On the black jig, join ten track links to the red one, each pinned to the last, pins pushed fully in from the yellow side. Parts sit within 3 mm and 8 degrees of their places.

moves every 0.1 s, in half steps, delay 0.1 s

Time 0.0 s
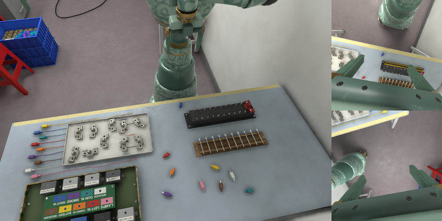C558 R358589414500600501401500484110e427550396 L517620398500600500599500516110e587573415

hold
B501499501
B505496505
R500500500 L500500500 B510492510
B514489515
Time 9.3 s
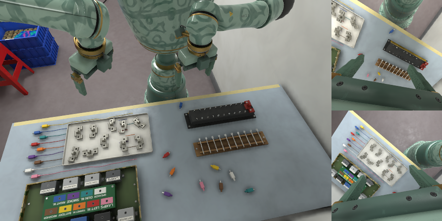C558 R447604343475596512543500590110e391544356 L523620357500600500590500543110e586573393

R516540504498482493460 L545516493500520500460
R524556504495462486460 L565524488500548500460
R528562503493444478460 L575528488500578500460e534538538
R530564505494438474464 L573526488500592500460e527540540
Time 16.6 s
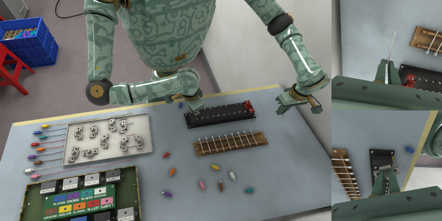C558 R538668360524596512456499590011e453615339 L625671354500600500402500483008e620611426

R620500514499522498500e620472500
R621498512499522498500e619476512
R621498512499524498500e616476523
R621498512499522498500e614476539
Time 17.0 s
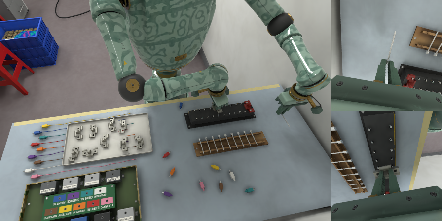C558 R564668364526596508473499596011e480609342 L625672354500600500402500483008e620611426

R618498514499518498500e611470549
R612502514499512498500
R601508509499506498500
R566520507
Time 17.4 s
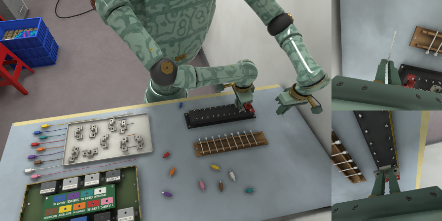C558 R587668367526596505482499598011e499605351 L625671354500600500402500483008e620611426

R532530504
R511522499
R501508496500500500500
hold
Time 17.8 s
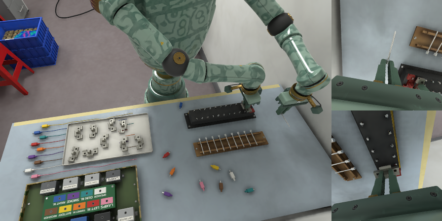C558 R594673368527596505482500598011e508604362 L625671354500600500402500483008e620611426

hold
R495500505500498500500
R493502511500496500500
R496504509500496500500
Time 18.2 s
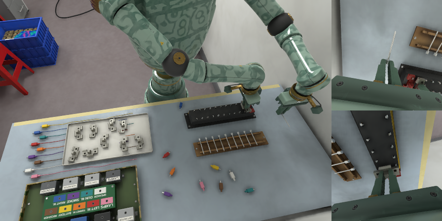C558 R593673369527596505481500598011e508605362 L625671354500600500402500483008e620611426

R497506503
R498508500
R500512500
R500512500
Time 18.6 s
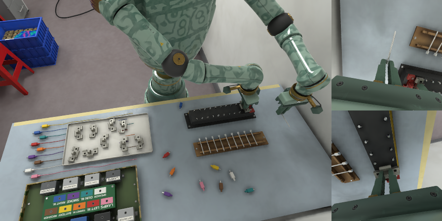C558 R593676369526596506480500598011e508606363 L625671354500600500402500483008e620611426

R500510500
hold
hold
R500502502500500500523
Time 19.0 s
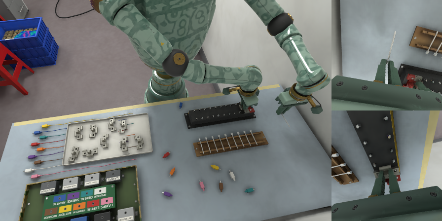C558 R593677369527596506480500598011e508606363 L625671354500600500402500483008e620611426

hold
hold
hold
R498498501
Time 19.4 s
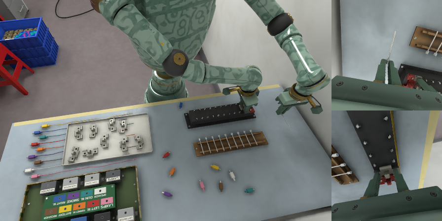C558 R593677369527596506480499598034e508606363 L625671354500600500402500483008e620611426

R494478499
R485458494
R451458483 L500498500
R416468474 L497498503
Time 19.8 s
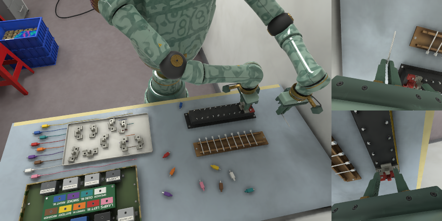C558 R588670367527596505480500598034e502604355 L626671354500600500402500483008e620611426

R395482467 L481498516
R385496465500502500500 L464500534
R383502466e388510447 L445502554
R381502465501504502500e385508456 L426502570
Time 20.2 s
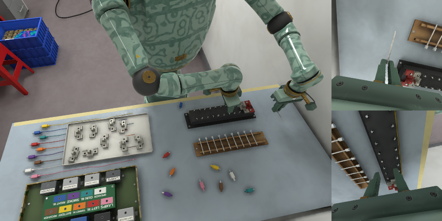C558 R564668360528596505481500598034e479605339 L618672360501600500402500483008e622613433

R381502464 L416502580
R381502464502502500500 L413502581
R381502464500502500500 L415502582502500500500
R381502465500504502500 L423502575
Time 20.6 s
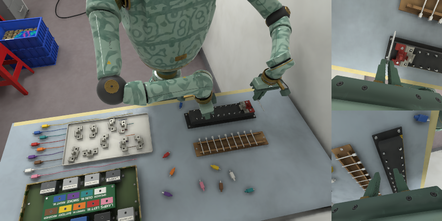C558 R541668352528596505483500599034e460605334 L602672376501600499402500483008e624614444

R383502464 L440504559
R383502464502502500500 L459502539
R381502464502504500500 L479500519
R381502464
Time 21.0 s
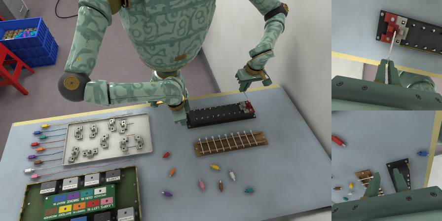C558 R513668343528596504486500599034e427600335 L591672387500600500402500482008e625614451

R383502464500502502500
R383502464500504502500
R383500466
R383500466500502500500
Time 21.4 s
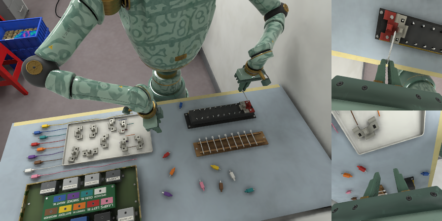C558 R487669335527596503489500599034e405591344 L590672387500600500402500482008e625614451

R383500466500504500500
R383502464
R394518469
R410534473500502500500
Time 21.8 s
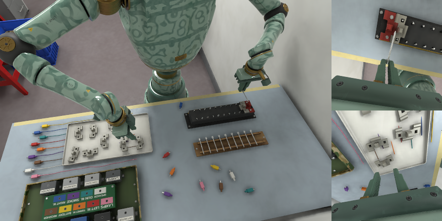C558 R463671327528596503490500600034e391582355 L590672387500600500402500482008e625614451

R442542483
R477542494
R496526499
R500508500
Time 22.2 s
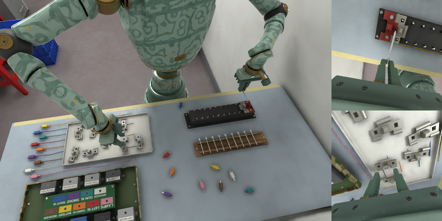C558 R455679325528596503491500600034e391583356 L590672387500600500402500482008e625614451

L500500502
hold
hold
hold
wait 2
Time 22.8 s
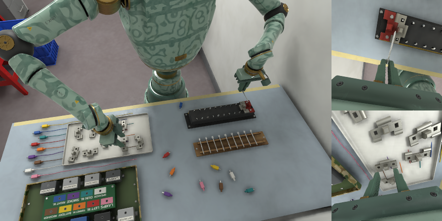C558 R455679325528596502491500600034e391583356 L590672387500600500402500482008e625614451

hold
R502514500500496500500 L497504518
R502530500 L493512535
R501532502500498502500 L493526537500502500500
R500526502500498502500 L494536532e490512532
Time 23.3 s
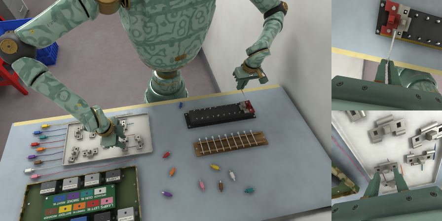C558 R456684325527596503489500599034e393586354 L589675393500600500401500483008e625614456

R500514502 L497534518
L501526504
R500500500 L500514500
L500504500
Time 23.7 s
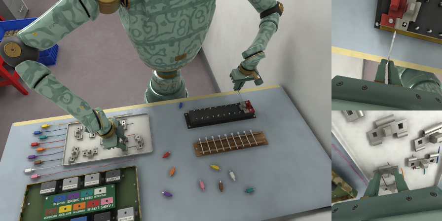C558 R456686325527596503489500599034e393587354 L589681395500600500401500483008e623616458

hold
hold
R500498500500500500466 L500498500500502500500
L502498499
L503500497
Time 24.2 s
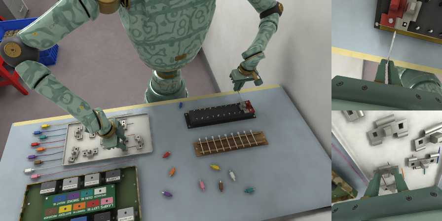C558 R456686325527596503489500599011e393587354 L589681395500600500401500484008e623616458

L501500494
L500498494
L500498492
hold
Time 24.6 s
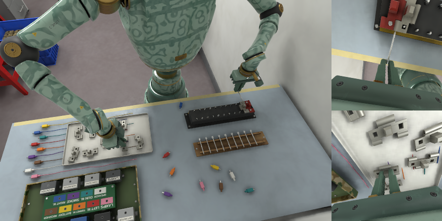C558 R456686325527596503489500599011e393587354 L589681394500600500401500484008e623617457

hold
hold
L504500484
L506500468
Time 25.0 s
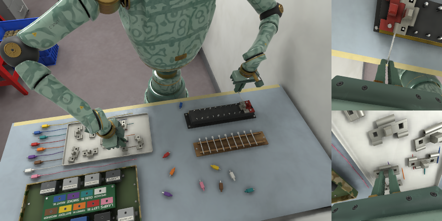C558 R456686325527596503489500599011e393587354 L589681393500600500401500484008e622617456

L506498460
L507498458
L508498459
L508498461
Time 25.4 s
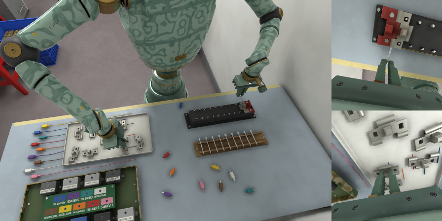C558 R456686325527596503489500599011e393587354 L591681385500600500401500484008e621618450

L505498472
L502500484
hold
L500500498
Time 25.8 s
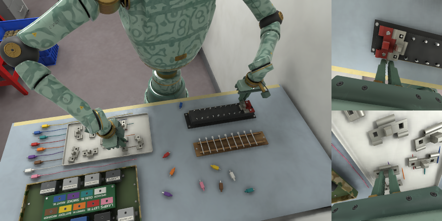C558 R456686325527596503489500599011e393587354 L592681378500600500401500484008e620619445

hold
hold
R500474500 L500498500500500500510
R504446501 L500498500500500500509
R517420506
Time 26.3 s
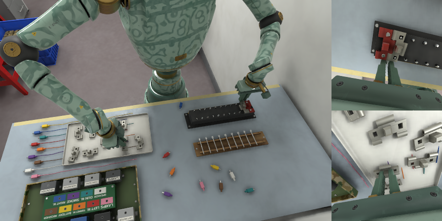C558 R456684325527596503489500599011e393586354 L592681378500600500401500484009e620619445

R538408514500500498500 L500500502
R574436527
R607472535500498500500e542526457 L500496502
R624492540500496500500e564542442 L500478502
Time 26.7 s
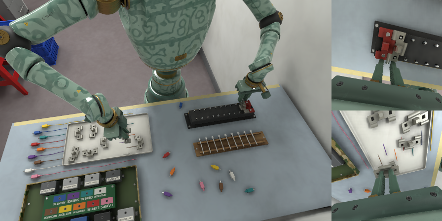C558 R467667330527596503488500599011e394583352 L592681378500600500401500484017e620619445

R626498540e575548443 L501458496
R621500543500496498500e584548447 L503452466
R622498541 L506458429
R622498539500498500500 L508476397
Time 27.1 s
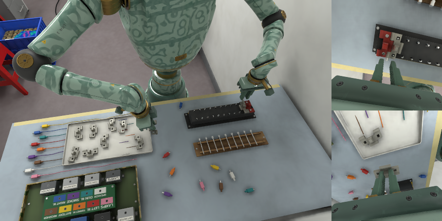C558 R494666339527596504485500599011e413594340 L592673373500600500401500484017e620616437

R623500542500496500500 L508494380500498502500
R623500544 L508514380
R621498543499498498500 L507532390
R621496543499496498500 L506554427
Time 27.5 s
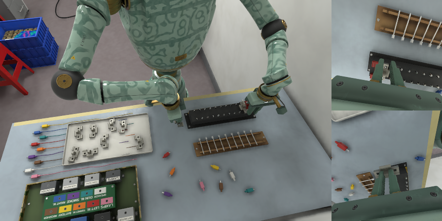C558 R521667348527596505483500599011e439602333 L594673348499600501401499483017e609616416

R619498543 L502570468
R617498542 L502562492
R610496538500498498500 L502544500
R583496530 L502522500
